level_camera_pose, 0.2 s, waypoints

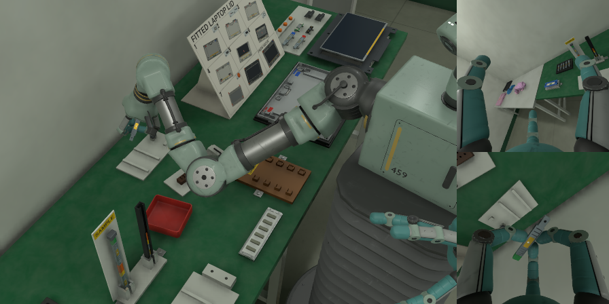R -256 962 1022, -34 93 16, -93 -36 8, 12, tips 0 -18 132, 12 7 131, -9 6 132. L 234 626 407, -99 11 2, 5 28 96, 142, tips 0 82 147, 71 -41 147, -71 -41 147. Base. Camera 1881, 0 72 70, 100 0 0
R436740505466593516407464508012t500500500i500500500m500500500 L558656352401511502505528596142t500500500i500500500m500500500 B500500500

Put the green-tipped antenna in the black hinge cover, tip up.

R440717487454584531411460477000t500505498i500497499m502495497 L559657352401511502505528596142
